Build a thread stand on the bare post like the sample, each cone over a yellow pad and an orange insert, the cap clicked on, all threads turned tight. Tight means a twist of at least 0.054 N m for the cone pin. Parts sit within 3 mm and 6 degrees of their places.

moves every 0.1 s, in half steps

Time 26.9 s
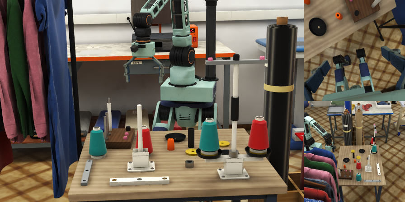C515 R488608738500600500402500522138e530502807

hold
B504499502
B514497509
B527495517
B540492525
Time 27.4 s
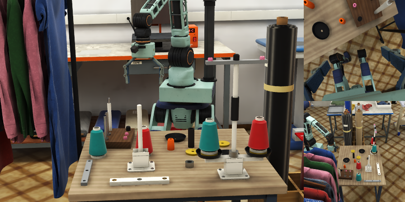C515 R488608729500600500402500518138e528502802

B550490531
B557490536
B561489539
B560489538
B557490536
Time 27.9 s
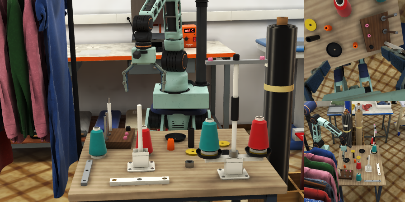C515 R490608697500600500400500506138e520502772

B551491532
B541492527
B529494519
B516497510
hold
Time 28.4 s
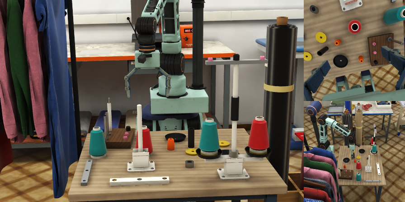C515 R494608674500600501400500497138e517502751

hold
hold
hold
hold
R526508482502490500460
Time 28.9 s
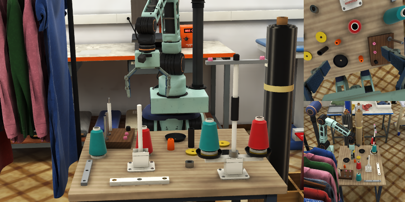C515 R494608674500600500400500496138e517502752

R552518465506478501460
R572528450508468501460
R581530445508464501460
R583530442508464503460
R583530440506464503460
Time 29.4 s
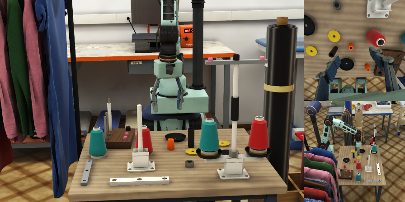C515 R515616660497600508406500466079e517505735

R567526440506464503466
R550522439506462503500
R528520436506462503500
R503514433506464503500
R474508431507464505500
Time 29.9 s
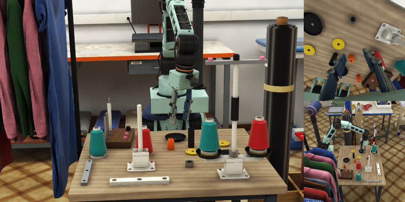C515 R523621643489599513423500436052e519515715

R452504430505464505500
R434504430505464505500
R426508429503464508500
R436520430503464508500
R450528428503462508500
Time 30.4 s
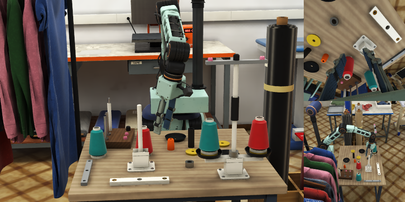C515 R506624623479597513450501414052e515527700

R464538428503462510500
R474544431501464510500
R482552430499464510500
R489556431499464508500
R495558430499462508500
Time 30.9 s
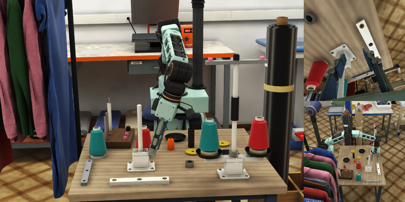C515 R500638605468595507482501402052e516545686

R497558434499464510500
R502554441499468508500
R504542455497476506500
R502522473497486505500
hold
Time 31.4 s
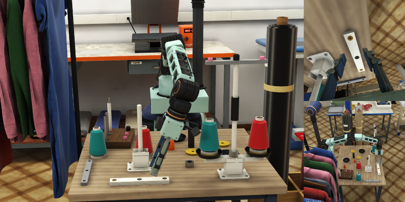C515 R500648593462593499503500400052e519559679

hold
hold
R504518499500498500500
R506534499
R504540499
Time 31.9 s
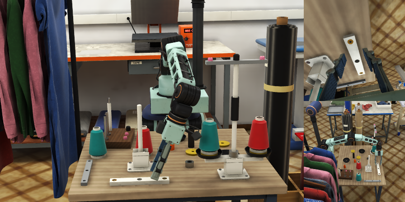C515 R501652593462593499504500400052e519561678

R502532500498500500500
R502522500
R502516502
hold
hold
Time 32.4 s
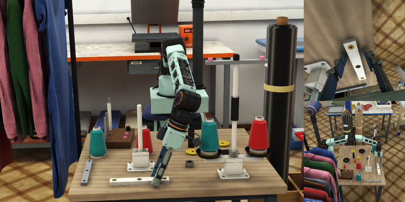C515 R501657593462592498504499400052e520562677

hold
R500500500500500500470
hold
hold
hold
hold
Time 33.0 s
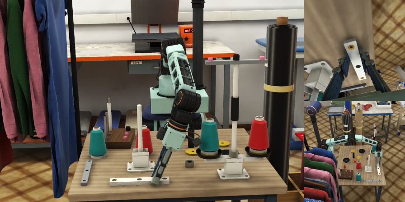C515 R501657593462592498504499400029e520562677

hold
hold
hold
R500496500500500500490
R500488500
R497468505
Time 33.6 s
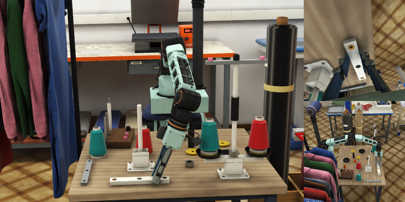C515 R501656593462593498504500400029e520562678

R492442515
R487418522
R481406523
R477404521
R473404522
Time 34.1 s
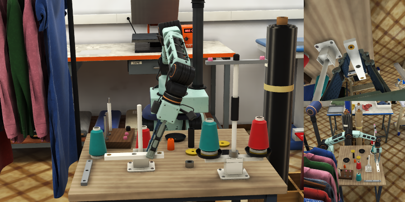C515 R497633599462593497504499400029e517547685

R470404520
R468406518
R468406520
R473406522
R481406527
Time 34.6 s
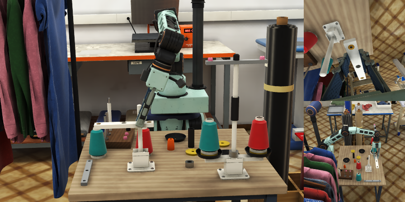C515 R489610604462593498504499400029e513535693

R494408533
R518420544500498502500
R544446555
R556468555
R552486543
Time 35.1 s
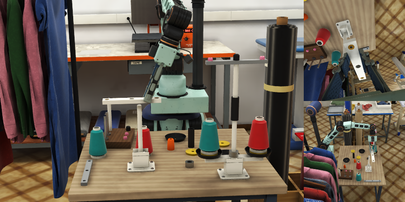C515 R496592616462592497505499400029e516521706

R534498528
R516500512
hold
R500500500
hold
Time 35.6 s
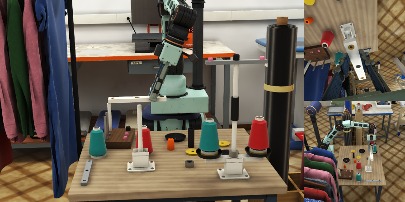C515 R500592620462593498505500400029e518519709

R501502510
R505508524
R506514531502500500500
R505520524
R504522512
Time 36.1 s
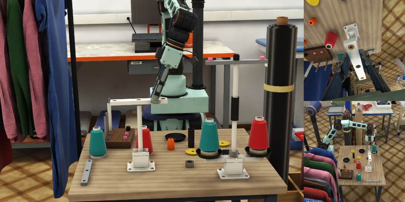C515 R501596625463593498505500400029e518516713

R503516504
R500518500
R500532500
R500546500
R500554500
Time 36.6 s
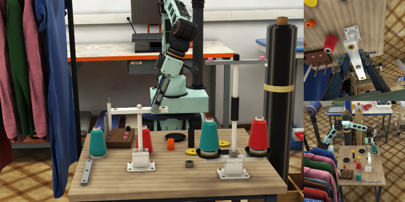C515 R502605625463593498505500400029e518517711

R500558500e492510487
R500560500
R500560500
R500560500
R500560500
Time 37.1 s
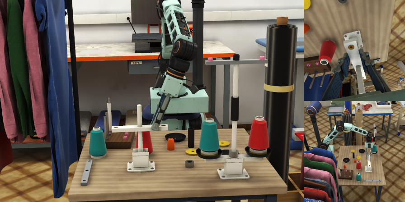C515 R501622625463593499505500400029e517521707

R500560500
R500562500
R500560500
R502556500
R502550500
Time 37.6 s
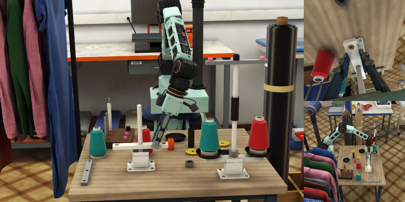C515 R502637625463593499505500400029e517526701

R500536500
R500522500498498500500
R500510500
hold
R500500498
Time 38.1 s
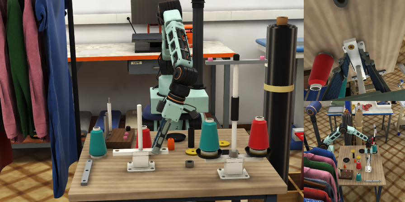C515 R502643625462593498506500400029e517528699

hold
hold
R500502498500500500515
hold
hold
R500500502
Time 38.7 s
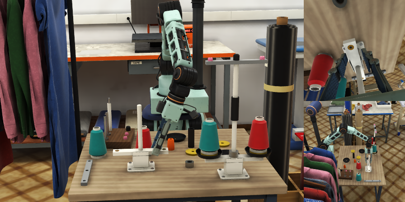C515 R502643625463593498505500400044e517528698

hold
hold
R500488500
R500468500
R508454501500494500500
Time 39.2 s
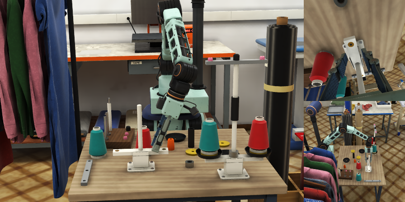C515 R502639625463593498506500400044e517527700

R527456502500482500500
R545470502500472500509
R555486501500468500500
R557498502502466500500
R557504500500464500500
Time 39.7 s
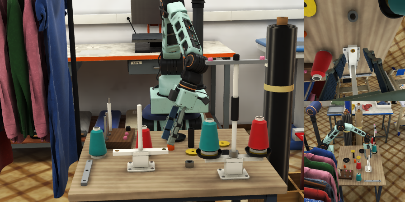C515 R513634626464593489530500404053e520521706

R557506500500464500500
R557508502500464500500
R559520502500464500500
R559534502500464498500
R549550501502470498500
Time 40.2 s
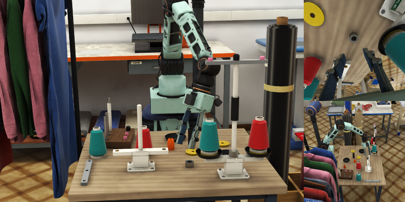C515 R530639626471593477562500422053e523520707

R528554500500482500500
R514546500500492500500
R504522499
hold
hold
hold
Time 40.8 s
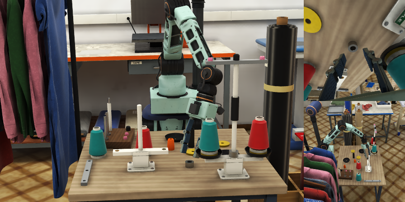C515 R533647626472593475567500426053e525523704

R500518502
R500536502500500498500
R500542500
R498534500
R498524500
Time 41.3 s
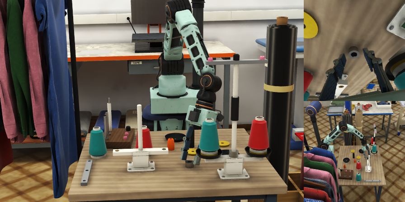C515 R533655626473593475567500425053e526527700

R500516500
hold
hold
R500498500498500500471
R500500500
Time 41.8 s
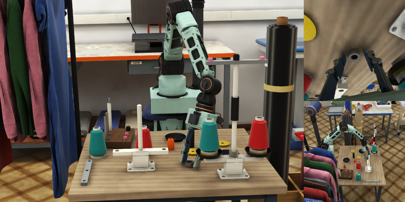C515 R533657626473593475567499425053e526527700

hold
hold
hold
hold
R500498500
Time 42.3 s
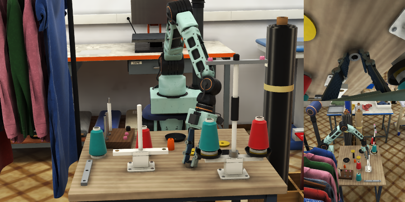C515 R533657626473593475567499426031e527527700

R500492500
R496482501500502500490
R482458500500510500500
R468436500502522500500
R457420498502530500500
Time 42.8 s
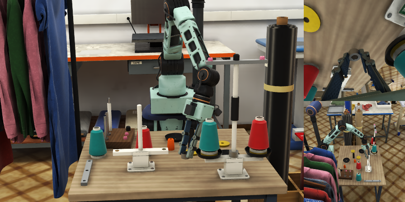C515 R528646626471593478558499418030e524524703

R451416499502534500500
R449414499500534500500
R449412499500534500500
R449412499500534502500
R449412497502534502500
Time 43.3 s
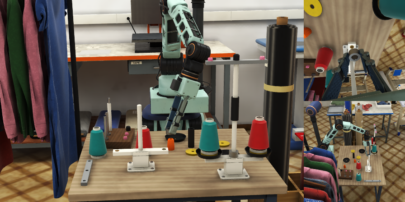C515 R514622626465593489529499404030e520518710

R449410497502534500500
R449412499500534500500
R451412499500534502500
R451410499500534502500
R449416499500534500500
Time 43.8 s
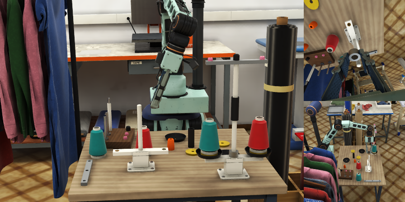C515 R501597625464593500498500400030e517517712

R449420497500534500500
R449442497502536502500
R453472498502534502500
R465514497500522502500
R478540499500512500500
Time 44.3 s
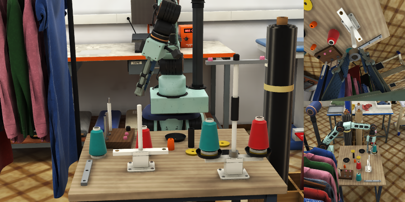C515 R489590625465593511471500404030e514522706

R492534499500506500500
R498512500
hold
hold
R500508498500500502500
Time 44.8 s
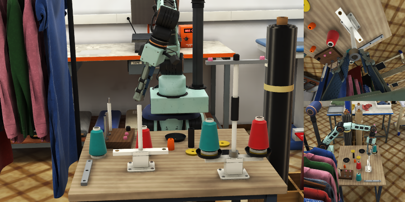C515 R489593625466593511469500405030e514522705

R499516496
R499518496500500502500
R500516498
R502514500
R500516500
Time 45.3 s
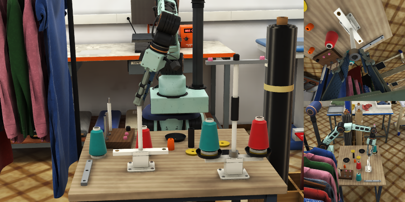C515 R489597624464593512469500405030e514523704

R500528500
R500544500
R500556500
R500564500
R500566500
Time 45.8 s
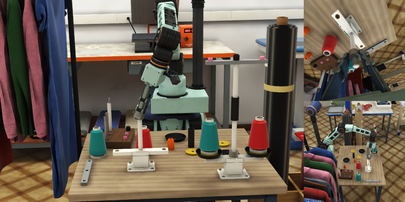C515 R489611624464593512469500405030e514525702

R500566500
R500566498
R500568498
R502568500
R502564500
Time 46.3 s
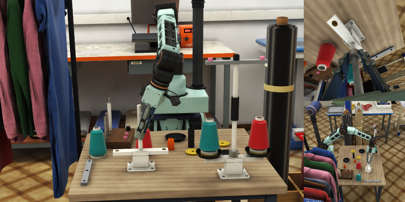C515 R489630624464593512469500405030e513529698

R500560500e492518485
R500550500
R500532500
R500516500
R500508500
